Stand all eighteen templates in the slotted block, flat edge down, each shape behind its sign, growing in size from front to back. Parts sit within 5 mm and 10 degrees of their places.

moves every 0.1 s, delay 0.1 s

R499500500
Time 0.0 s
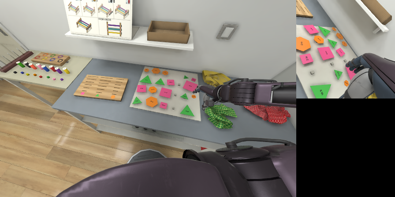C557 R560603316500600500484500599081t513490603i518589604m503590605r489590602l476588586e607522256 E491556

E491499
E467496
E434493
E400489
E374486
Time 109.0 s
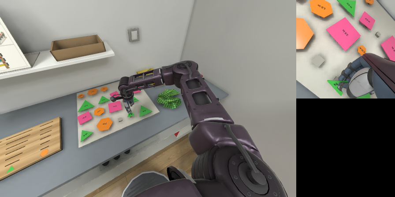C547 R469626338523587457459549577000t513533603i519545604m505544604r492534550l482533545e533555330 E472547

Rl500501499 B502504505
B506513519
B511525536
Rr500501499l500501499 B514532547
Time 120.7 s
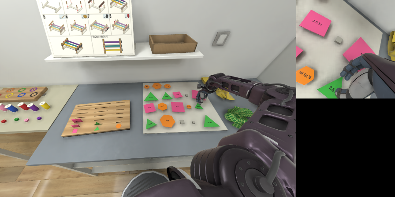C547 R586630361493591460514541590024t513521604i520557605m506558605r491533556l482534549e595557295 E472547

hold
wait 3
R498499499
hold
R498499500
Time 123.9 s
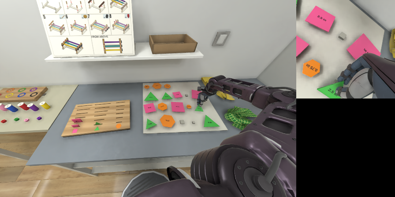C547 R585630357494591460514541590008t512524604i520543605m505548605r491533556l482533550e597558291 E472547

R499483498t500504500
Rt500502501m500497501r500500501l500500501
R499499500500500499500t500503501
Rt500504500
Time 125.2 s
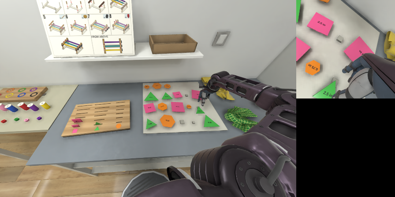C547 R585625356494591460514541590036t512506606i516577608m505532571r492534555l482533550e599558289 E472547

Rt500492498m500502498
Ri499503499
hold
R499500497501501500500t500507500i500493498
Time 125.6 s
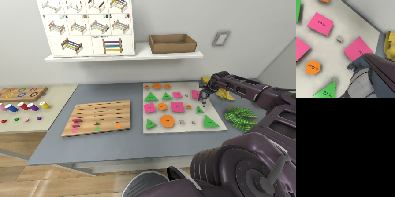C547 R585625356494591460514541590058t513490603i512586605m505537563r492534555l482533550e599558289 E472547

R499500494502504500500t500511496i500488494
R499500490504507499500t500512494i500487491
R499501485506510498500t500512488
R499502482509514498500t500505494i500497494
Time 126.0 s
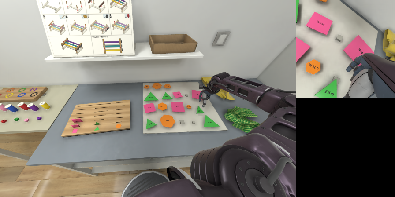C547 R585625354493592462519538590042t513501601i513575600m505537563r492534555l482533550e600558286 E472547

R499502480510516497500t500504495i500498497
R498502481510517496500t500502500i501496499m500500499l501500499
R498503483510517496500t500501498i500499499l501500500
R498503486510517495500t500502500i500498499l501500499
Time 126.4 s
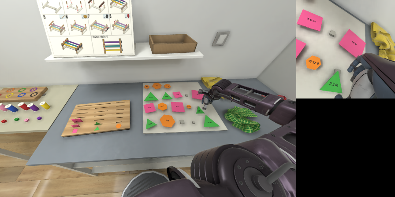C547 R584626348491597476538525589033t513508594i513571594m505537563r492534555l482533550e604559276 E472547

R497503489509517494500t500506500i500495499m500500498r500500498l500500498e502505491
R496503493509518494500t500500499i500501499m500500501r500500501l500499500e500503499
R496503497509518494500m500500501r500500501l500500501e498495509
R497503500508517493500e496490517
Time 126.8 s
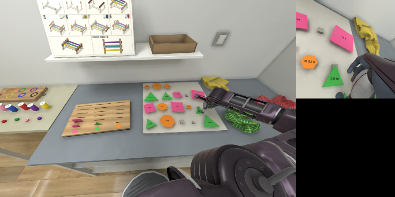C547 R584627344494599492560510579028t513511593i513567593m505537561r492534554l482533549e605561272 E472547

R496503502508517492500e493489525
R496505504507517492500e490493529
R495507505506515492500
R498506506504512493500e489498527
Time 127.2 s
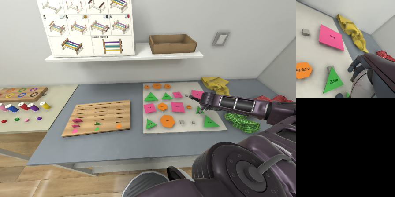C547 R583629345503600503577495564032t513508592i513571592m505537562r492534556l482533550e603557280 E472547

R499504505503508495500
R498505503502505498500
R497505500
R497503499500501500500
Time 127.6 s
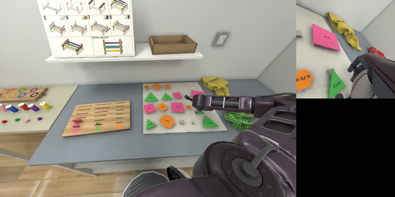C547 R583632347511599507584487553033t513508592i513571592m505537562r492534556l482533550e599558288 E472547

hold
hold
hold
R499503500
R499507499
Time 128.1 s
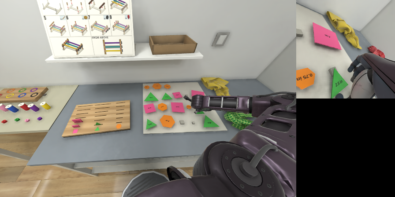C547 R582633347511599507584487552033t513508592i513571592m505537562r492534556l482533550e599558289 E472547

R499509499
R499508500
R500508500
R500508500
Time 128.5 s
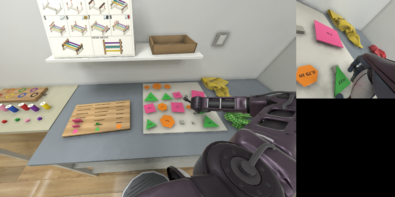C547 R582636347511599507584487552033t513508592i513571592m505537562r492534556l482533550e598558291 E472547

hold
R499502500
R499500499
hold
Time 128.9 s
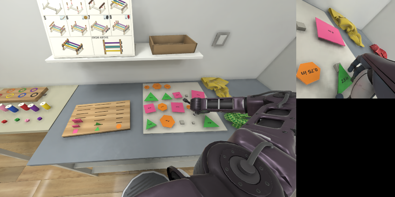C547 R582638347511599507584487552033t513508592i513571592m505537562r492534556l482533550e597559292 E472547

hold
R499500500500500499500
R500501500
R500502500
R500503499
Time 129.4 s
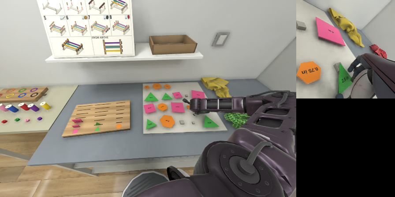C547 R583639347512599507584486552033t513508592i513571592m505537562r492534556l482533550e597559293 E472547

R499503499
R499499500
hold
R500499500
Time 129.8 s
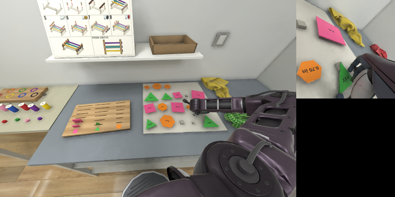C547 R583639347512599507584487552032t513509592i513571592m505537562r492534556l482533550e597559293 E472547

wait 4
R499500499
R499501499
hold
hold
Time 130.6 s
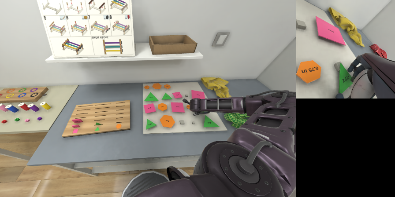C547 R583639347512599507584487552032t513509592i513571592m505537562r492534556l482533550e597559293 E472547

Ri500499499
Rt500504499i500495499
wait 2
Rt499501500l500500499
R499501500t500503500i501495499m500500497r500500497l500500498
hold
Rt500505499i501493499l501500498
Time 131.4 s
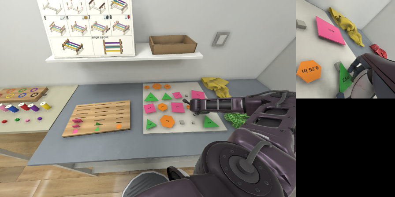C547 R583639347512599507584486552029t513510591i513568592m505537561r492534554l482533549e597559293 E472547

Rm500500497r500500498l501500498
hold
R500502500m500500497r500500498l500500498
R500502500500501500500
Rm500500498r500500498l500500498
R499501500
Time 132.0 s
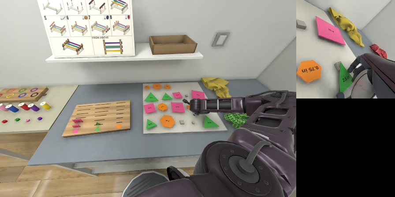C547 R583639347512599507584486552029t513511591i513568592m505537556r492534551l482533546e597559293 E472547

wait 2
R500500500m500501499r500501499l500501499
R500498500
R499496500
R499494500
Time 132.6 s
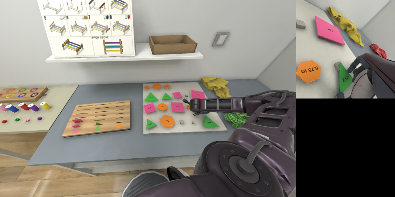C547 R583639347512599507585486551029t513511591i513568592m505538555r492534549l482534544e597559293 E472547

R499492500
R499491500t500504499i500497499r500501499l500501500
R499491500t500502500i500496501m500499508r500499507l500499506
Rt501502500i500496501
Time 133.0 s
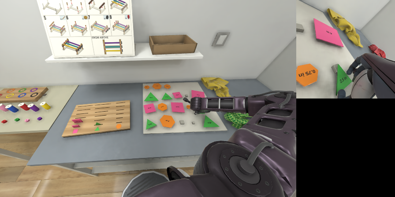C547 R583636347512599507585486551021t513516590i514561591m505538554r492535549l482534544e597558291 E472547

R499497500t501502501i500496501
Rt501504500i501495500
Rt501504500i501495500
Rt501504500i501495500
